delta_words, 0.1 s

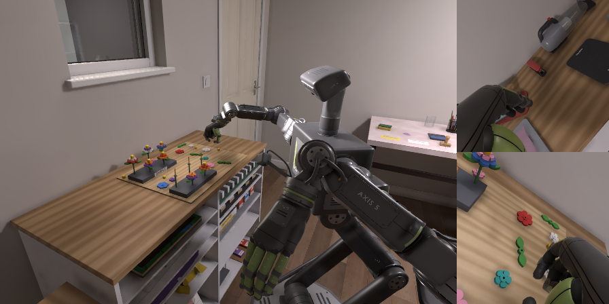R -81 526 1346, 0 100 0, -80 0 60, 14, tips 18 27 106, 17 67 108, 6 44 75, -10 40 66, -21 39 59. L 77 400 381, 0 100 0, 70 0 71, 96, tips 15 12 123, 21 -106 124, 4 -106 125, -13 -107 122, -28 -104 102. Base. Camera 637, 0 40 92, 100 -1 0

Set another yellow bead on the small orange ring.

R right 11 down 23 away 50 tipaway 1 ccw 1t500500500i500500500m500500500r500500500l501499500 L right 0 tipaway 0 B500500500
